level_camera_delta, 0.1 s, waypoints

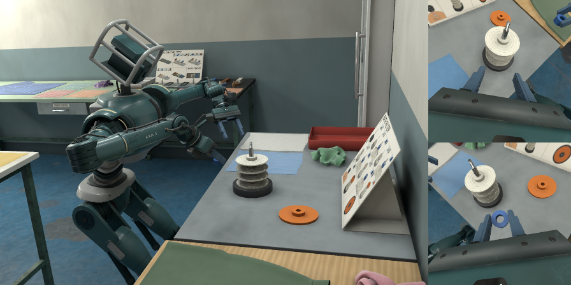R -19 523 1433, 58 71 39, 56 -1 -83, 35. L 43 530 1710, 29 70 -65, -91 0 -40, 62. Base. Camera 712, -2 31 95, 100 6 0

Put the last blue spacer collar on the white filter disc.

R528463535501501500496 L500500500500500499500 B500500500
